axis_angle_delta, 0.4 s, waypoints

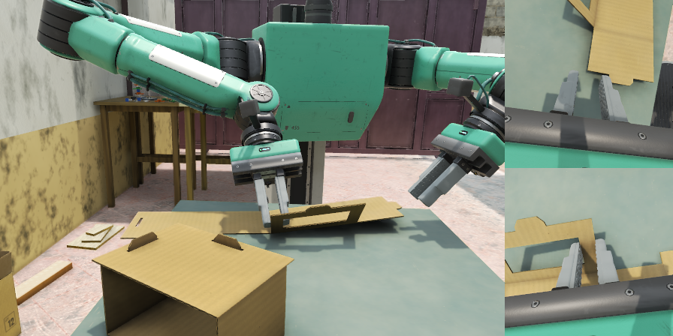R 584 -240 37, 70 1 -72, -13 -98 -14, 17. L 597 -7 66, -8 -65 -75, -99 13 0, 26. Camera 1132 -382 254, -95 18 -24, 19 98 1

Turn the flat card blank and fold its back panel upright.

right position: 0.0 0.0 0.0; rotation: 0.25 -0.92 -0.29 0.1; gripper: 1.5
left position: -0.1 0.1 -0.4
